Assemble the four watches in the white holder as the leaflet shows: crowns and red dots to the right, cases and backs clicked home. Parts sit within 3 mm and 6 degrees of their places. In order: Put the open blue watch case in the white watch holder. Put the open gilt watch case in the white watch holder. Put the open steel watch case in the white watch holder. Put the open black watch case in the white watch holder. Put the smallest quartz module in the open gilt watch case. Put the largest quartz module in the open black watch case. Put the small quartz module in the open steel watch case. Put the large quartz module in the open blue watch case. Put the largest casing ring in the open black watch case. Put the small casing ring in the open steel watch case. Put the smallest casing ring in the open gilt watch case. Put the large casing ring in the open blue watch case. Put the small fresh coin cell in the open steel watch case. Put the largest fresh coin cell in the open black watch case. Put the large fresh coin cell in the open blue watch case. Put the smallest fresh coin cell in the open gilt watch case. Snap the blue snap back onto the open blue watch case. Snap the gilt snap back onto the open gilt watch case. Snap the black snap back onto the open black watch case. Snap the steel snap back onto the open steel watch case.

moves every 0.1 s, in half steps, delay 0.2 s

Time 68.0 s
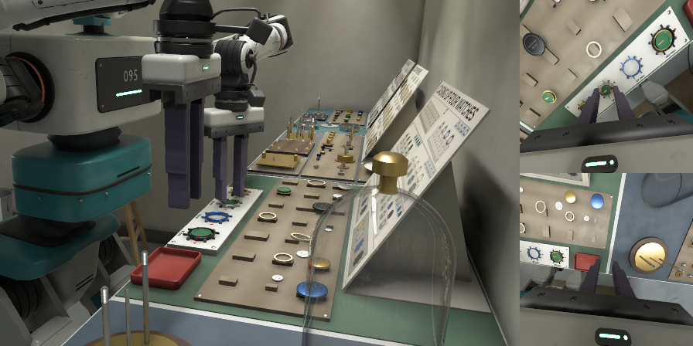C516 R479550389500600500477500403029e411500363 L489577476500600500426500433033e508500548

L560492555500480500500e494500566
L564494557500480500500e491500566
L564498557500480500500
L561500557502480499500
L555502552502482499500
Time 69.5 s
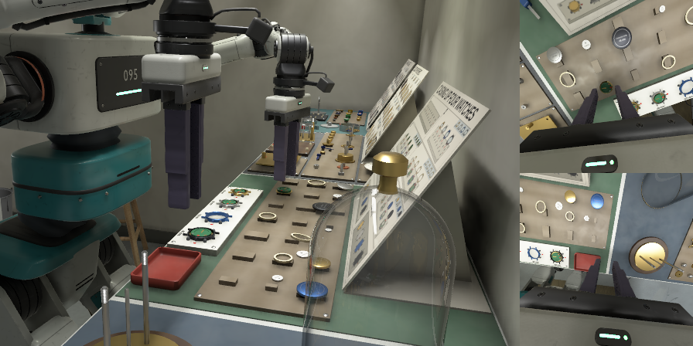C516 R479550389500600500477500403029e411500363 L517573501500600500452500412042e504503575

L500534500
L500522500e500500497
L500510500e499496498
hold
hold
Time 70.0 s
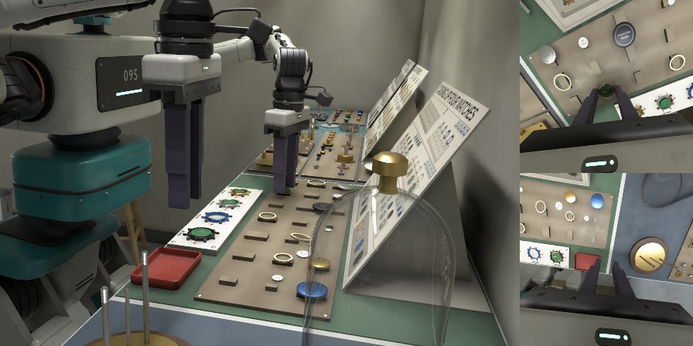C516 R479550389500600500477500403029e411500363 L517581501500600500452500412042e505505575

L500500500500500500476
hold
hold
hold
hold
hold
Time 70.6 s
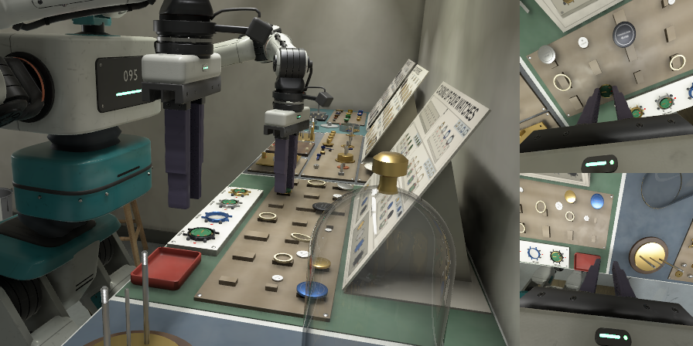C516 R479550389500600500477500403029e411500363 L517580501500600500452500412029e505505575

L500486500
L498472497
L485474479500496500500
L468484456500492500500
L456490436500490500500
L445494424500488500500
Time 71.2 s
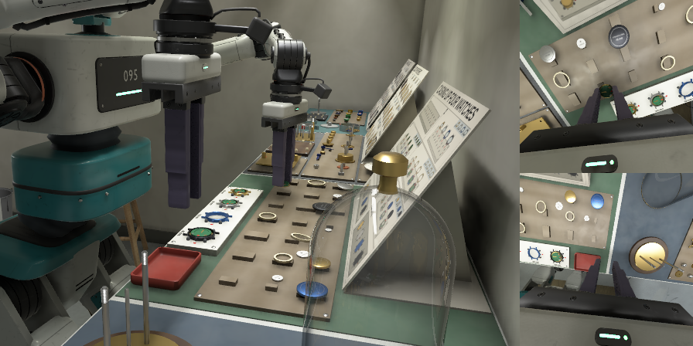C516 R479550389500600500477500403029e411500363 L514576498500600500454500411029e505503574

L440498418500486500500e507476418
L440498418498486501500
L440498418498488501500
L440500418498488501500
L444502422500488500500
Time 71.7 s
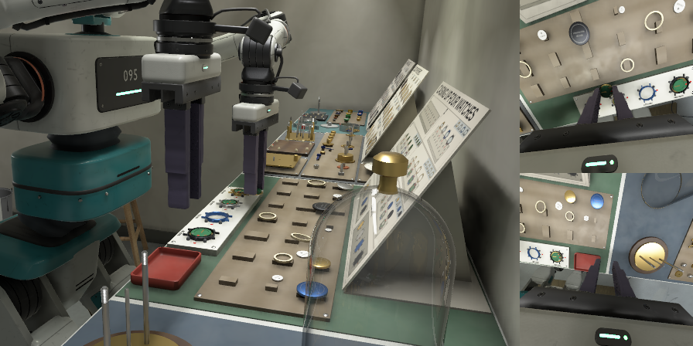C516 R479550389500600500477500403029e411500363 L499575477500600501465501406029e507498553

L448502429498488501500
L459502443497490500500e485492442
L472504461497492500500
L486510481
L496514495
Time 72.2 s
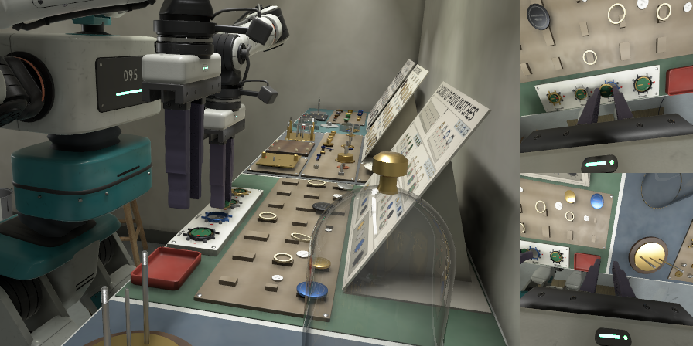C516 R479550389500600500477500403029e411500363 L485575458500600500476501403029e504496531

hold
hold
L500500500
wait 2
L500506500
L500512500
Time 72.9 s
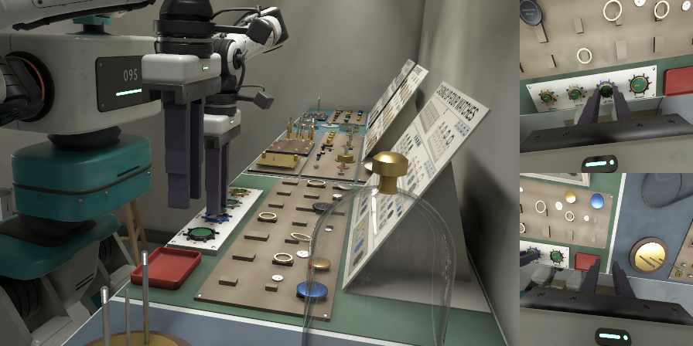C516 R479550389500600500477500403029e411500363 L484577457500600500477500403029e504497528

L500516500
L500514500
L500510500
hold
hold
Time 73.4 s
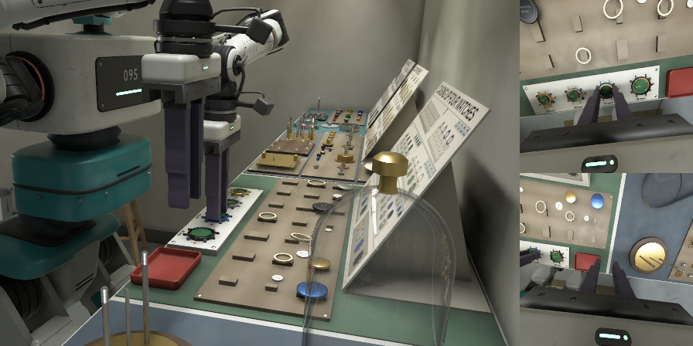C516 R479550389500600500477500403029e411500363 L484580457500600500477500403029e504498528

L500504500500500500510
L500500500500500500508
hold
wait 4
L500486500
L502474503500500500515
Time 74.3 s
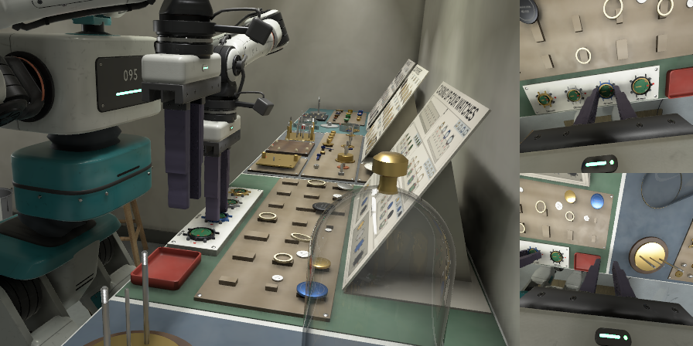C516 R479550389500600500477500403029e411500363 L484580457500600500477500403037e504498528

L518474521
L535482541
L552488561e511494569
L564490575e510496585
L569494581e509506587
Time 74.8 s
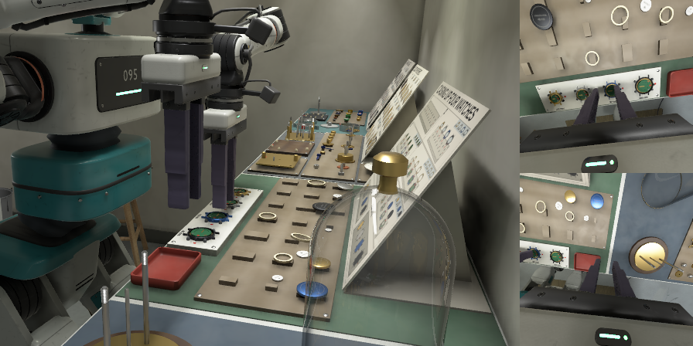C516 R479550389500600500477500403029e411500363 L488575461500600500477500403041e505497534

L567498582e505510585
L567502582e500514582
L569502581e495514578
L569500581e490512571
L566500581
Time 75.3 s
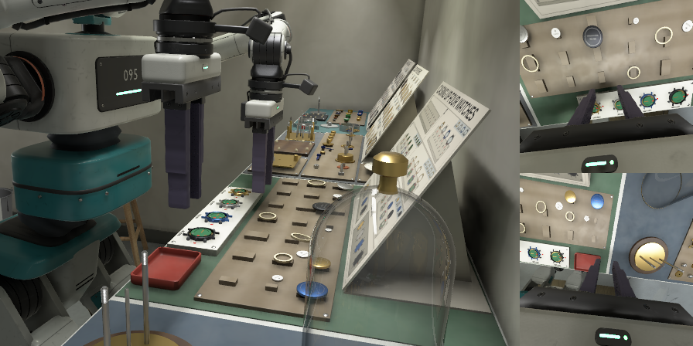C516 R479550389500600500477500403029e411500363 L506573483500600499476499403052e507498558

L566500581
L568500579
L565500576
L559500571e485508538
L546500556
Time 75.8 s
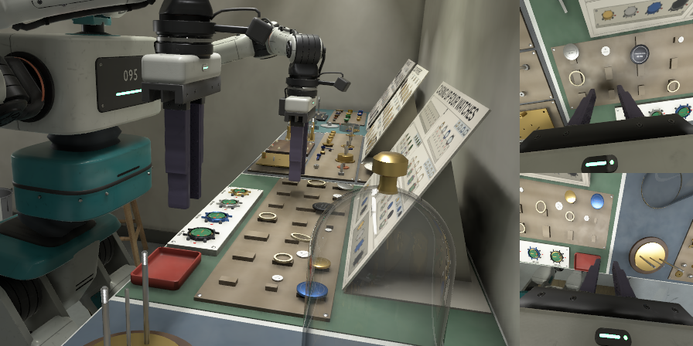C516 R479550389500600500477500403029e411500363 L525573505500600499476499403052e504503578

L531498536
L517500520
hold
hold
hold
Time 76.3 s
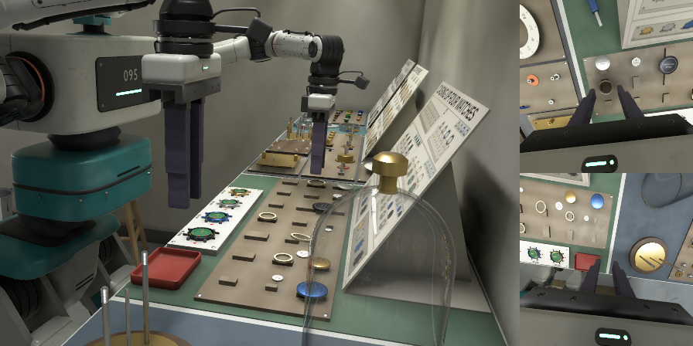C516 R479550389500600500477500403029e411500363 L536573518500600500476500403052e501505585

hold
L499522498
L499540498
L501536502
L500522500
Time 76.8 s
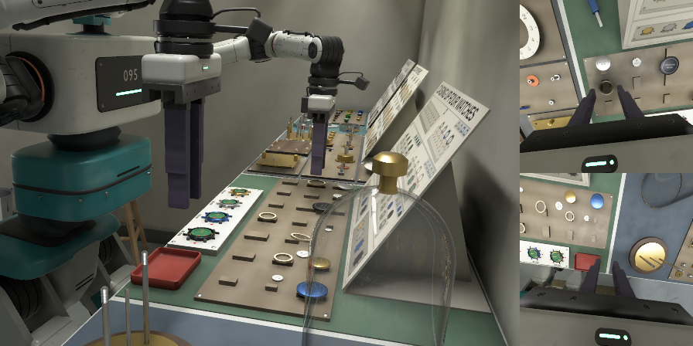C516 R479550389500600500477500403029e411500363 L536575518500600500477500403052e501506585

L500510500
hold
hold
L500500500500500500476
hold
hold
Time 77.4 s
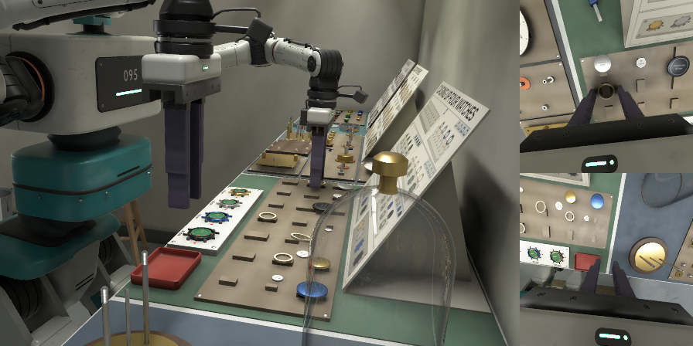C516 R479550389500600500477500403029e411500363 L536581518500600500477500403052e502508585

hold
hold
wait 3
L500486500
L498472497
L485474479e502480486
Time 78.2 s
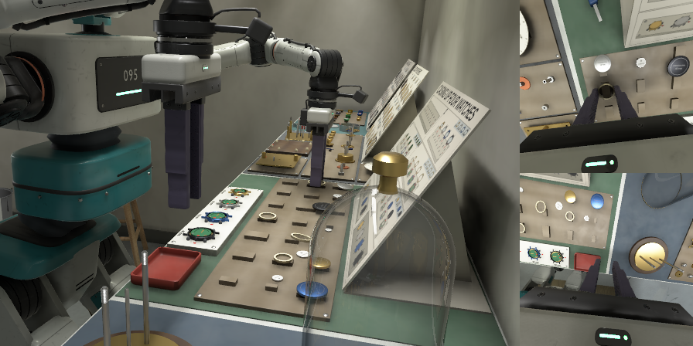C516 R479550389500600500477500403029e411500363 L536581518500600500477500403039e502508585

L471482457
L457488435
L448492422
L442496416
L442498416e515482435
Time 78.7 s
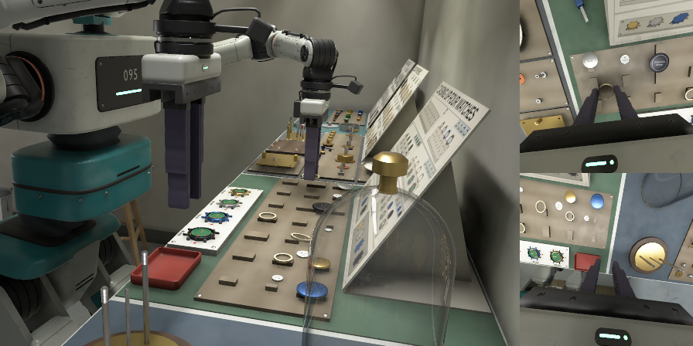C516 R479550389500600500477500403029e411500363 L530575509500600500477500403039e503504579

L443500418e512482432
L442500416e511488427
L442502416e508490423
L444500417e504490420
L444498417e500492418
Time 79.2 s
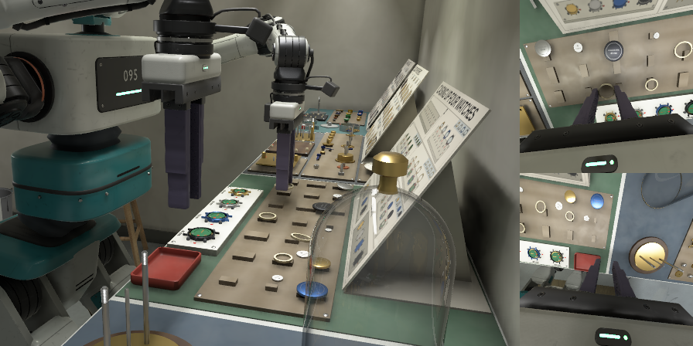C516 R479550389500600500477500403029e411500363 L514575486500600501477501403039e507500561

L442500416e495494415
L443500415e489496414
L444500417e484498417
L443500418e479500416
L443500418e473502416
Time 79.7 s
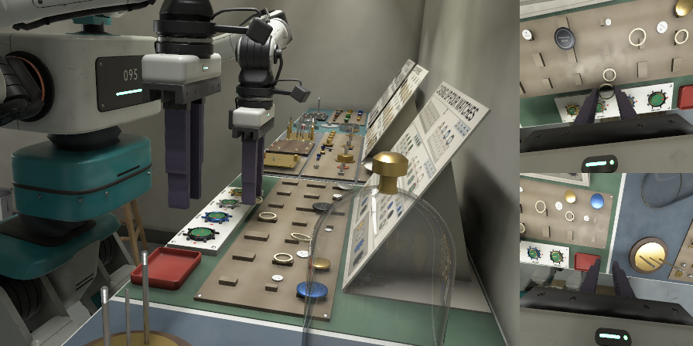C516 R479550389500600500477500403029e411500363 L498575463500600501477501403039e506498537

L447500420e470504421
L453502428e470508428
L462502444e473504446
L473504460
L486510481
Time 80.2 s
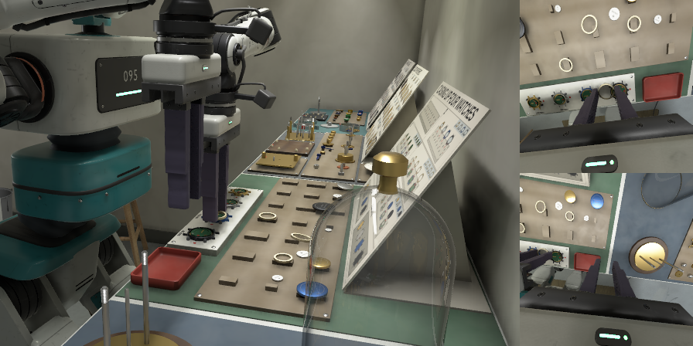C516 R479550389500600500477500403029e411500363 L483575442500600501477501403039e498499514

L496514495
hold
hold
hold
L500508500
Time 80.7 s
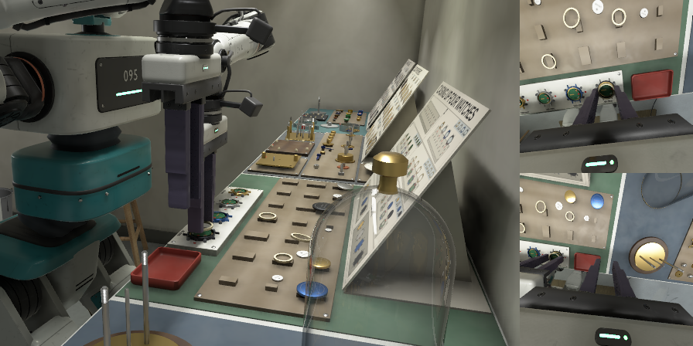C516 R479550389500600500477500403029e411500363 L479577436500600500476500403039e496500509

L500516500
L500516500
L500512500
L500508500
hold
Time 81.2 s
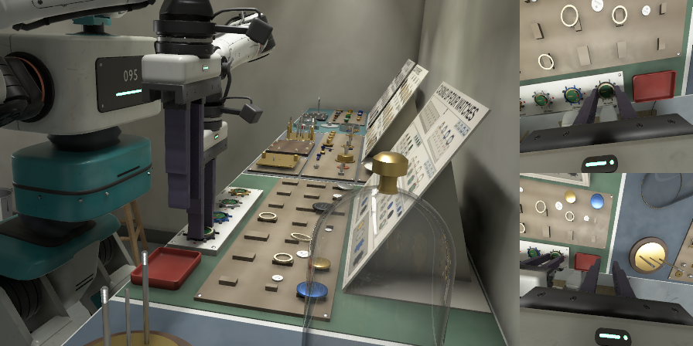C516 R479550389500600500477500403029e411500363 L479580436500600500477500403039e496501509

hold
L500504500500500500510
L500500500500500500508
hold
hold
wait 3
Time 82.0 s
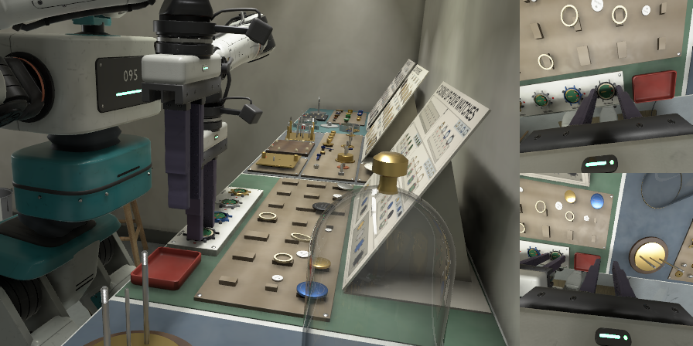C516 R479550389500600500477500403029e411500363 L479580436500600500477500403047e496501509

L500486500
L502474503500500500497
L518474514
L534482530
L549488544
L560490552e526492556
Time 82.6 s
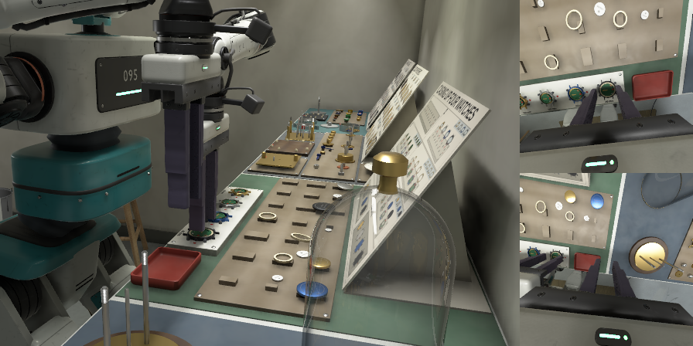C516 R479550389500600500477500403029e411500363 L480576438501600500477500403044e496500511

L563496556e524494560
L563498556e522500558
L562500554e519504553
L555500549e515504548
L543502538e511504536
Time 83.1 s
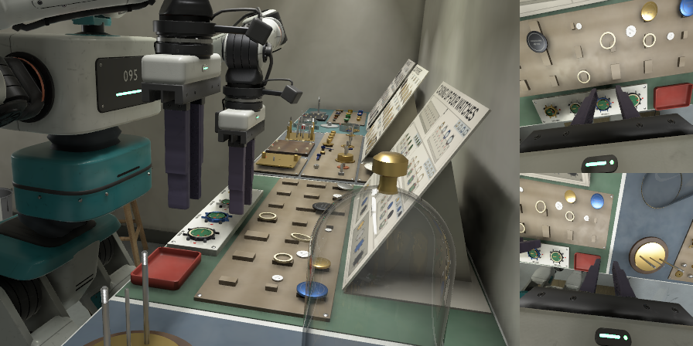C516 R479550389500600500477500403029e411500363 L496573451500600499476500403044e504498526

L530500528
L515500514
hold
hold
L500500500
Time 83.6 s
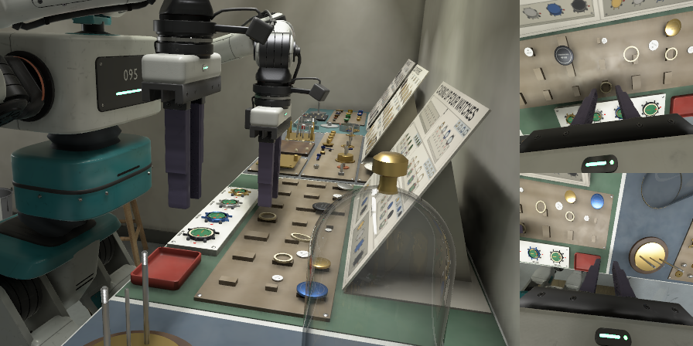C516 R479550389500600500477500403029e411500363 L507573460500600500476500403044e507499535

L500504500
L500520500
L500538500
L500536500
L500522500
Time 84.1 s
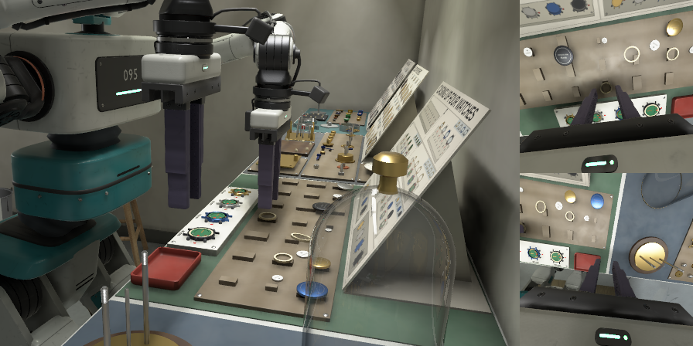C516 R479550389500600500477500403029e411500363 L507575460500600500477500403044e507500535

L500510500
hold
L500500500
L500500500500498500476
hold
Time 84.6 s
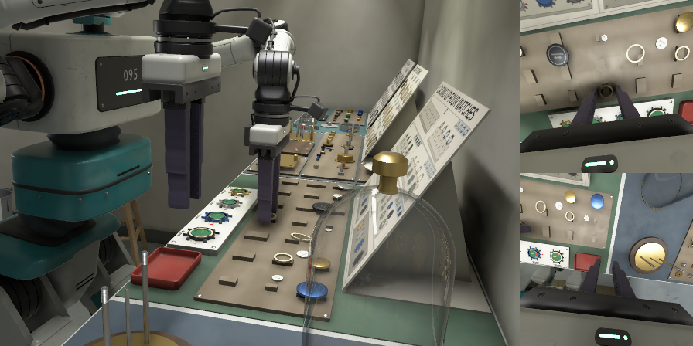C516 R479550389500600500477500403029e411500363 L507581460500600500476500403044e508503535

hold
hold
hold
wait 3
L500484500
L497472502
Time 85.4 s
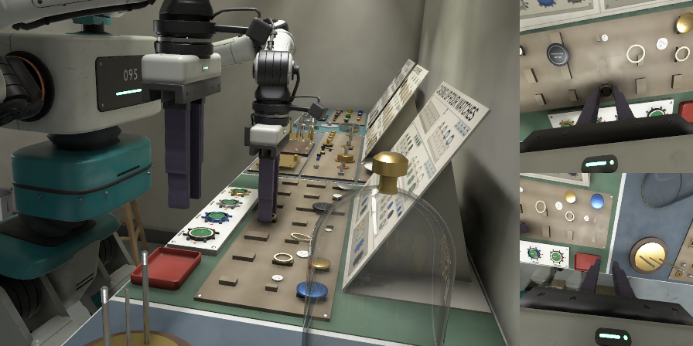C516 R479550389500600500477500403029e411500363 L507581460500600500477500403031e508503535

L479474518
L455482537e498476534
L437488553e496474545
L428492560e495476548
L438498550
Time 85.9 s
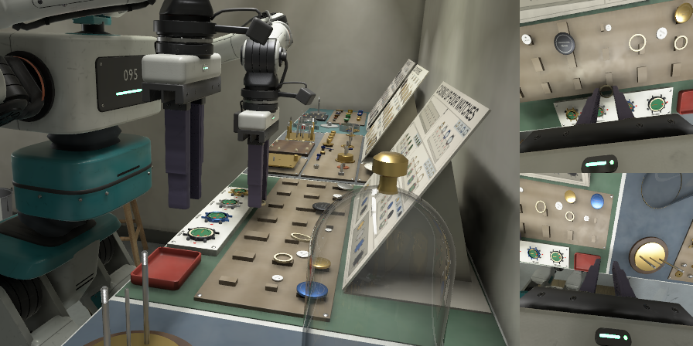C516 R479550389500600500477500403029e411500363 L500576466501600500477500403031e507499539

L457504536
L479510518502500503500
L494512505
L500510500
hold
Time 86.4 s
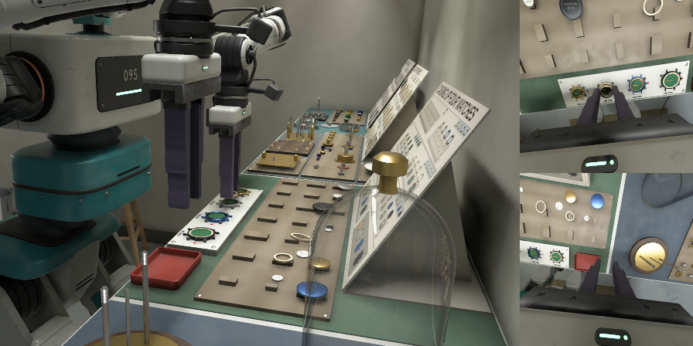C516 R479550389500600500477500403029e411500363 L488576476500600500477500403031e507496548

hold
hold
L500508500
L500516500
L500516500
L500512500
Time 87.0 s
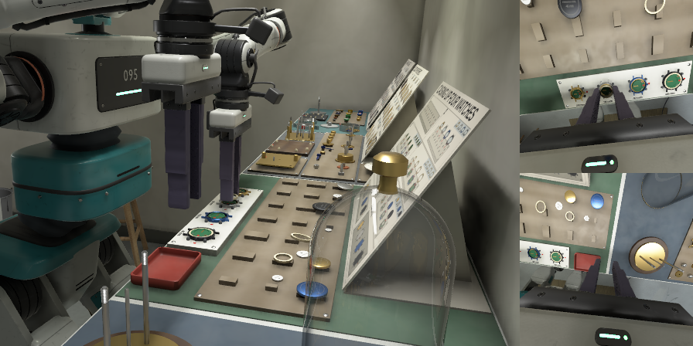C516 R479550389500600500477500403029e411500363 L488578476500600500477500403031e507497548

hold
hold
hold
L500504500500500500510
L500500500500500500509
hold
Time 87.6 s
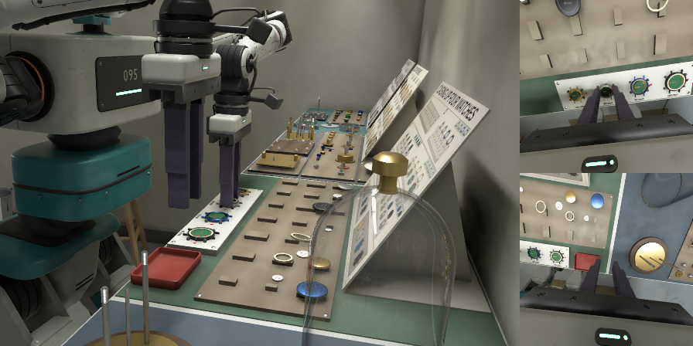C516 R479550389500600500477500403029e411500363 L488580476500600500477500403031e507498547

hold
hold
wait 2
R515512514500500500511 L500486500
R533524528 L501470504
R548534539 L510450525
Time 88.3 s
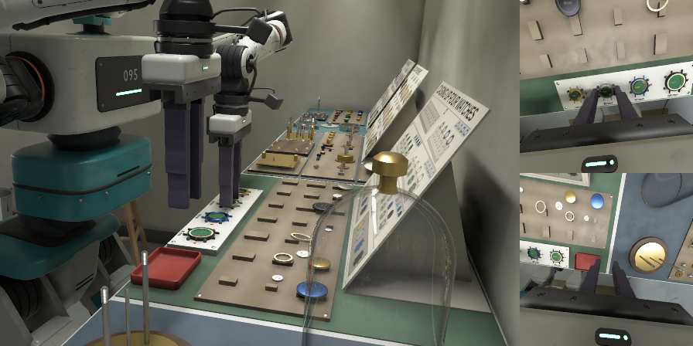C516 R479550389500600500477500403029e411500363 L488580476500600500477500403040e507498547

R557538548 L521438549
R560542552e564492527 L530444572
R560542552499500498500 L536460587e481494596
R559542551 L538478593e477504598
R559542551 L538490593
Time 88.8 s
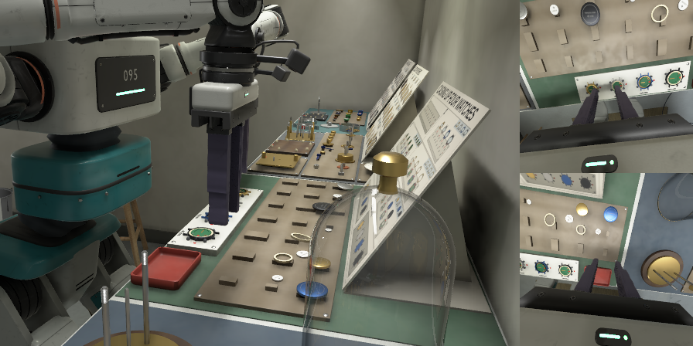C516 R492560400499600500477500403040e425499368 L493567486500600500477500403040e505494560

R557540548 L538486593
R552536544 L538474593
R540528535 L538466593
R529520523 L540462592
R514510512 L536462587e460512557
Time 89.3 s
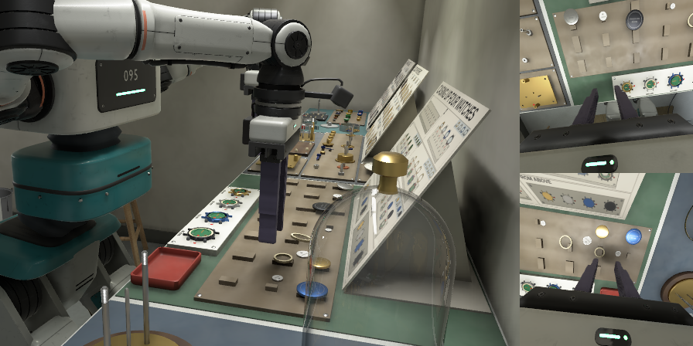C516 R508571413499600500477499403040e443500377 L504561512500600499477499403040e497498587

L533466580e463508547
R500500500 L526472563
L520480545
L512490523
hold
